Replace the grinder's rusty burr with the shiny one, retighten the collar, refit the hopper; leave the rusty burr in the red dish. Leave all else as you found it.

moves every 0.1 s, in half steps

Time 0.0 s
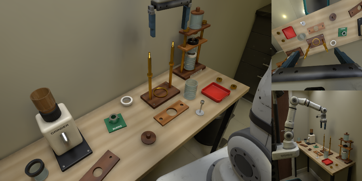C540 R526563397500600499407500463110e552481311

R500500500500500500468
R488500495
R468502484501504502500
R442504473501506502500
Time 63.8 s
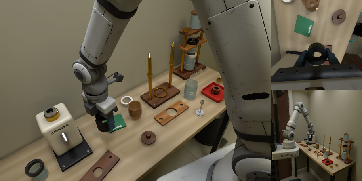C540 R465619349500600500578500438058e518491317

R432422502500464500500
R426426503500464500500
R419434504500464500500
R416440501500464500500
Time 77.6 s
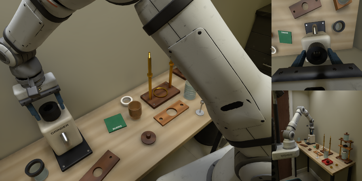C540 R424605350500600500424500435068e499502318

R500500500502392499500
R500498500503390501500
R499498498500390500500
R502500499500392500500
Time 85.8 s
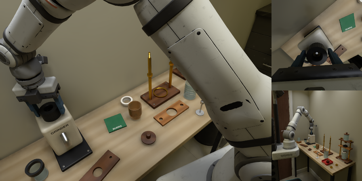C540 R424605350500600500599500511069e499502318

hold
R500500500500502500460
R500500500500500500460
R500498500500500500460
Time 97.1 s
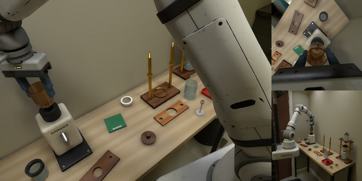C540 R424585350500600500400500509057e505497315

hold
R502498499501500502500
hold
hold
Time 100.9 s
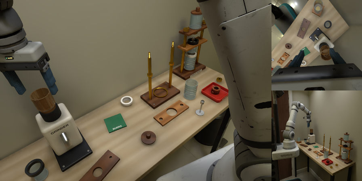C540 R433572338500600500400500509080e517489307

done
